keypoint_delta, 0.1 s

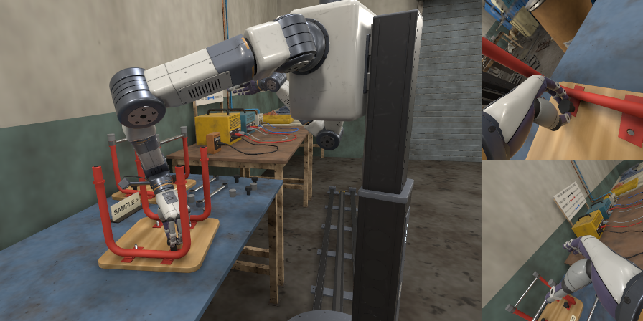R -43 11 1341, -96 25 11, 9 -11 99, 96, tips 15 -12 123, 21 106 124, 4 106 125, -13 107 122, -28 104 102. L -217 422 764, 0 100 0, -61 0 79, 24, tips 14 -27 124, 24 -66 125, 6 -66 125, -10 -41 57, -21 -41 52. Base. Camera 1201, -1 25 97, 100 4 0

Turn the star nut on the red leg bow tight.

R500500500 L499500500512500490488500509t502489497i499506498m500506498r500500500l500499499 B500500500
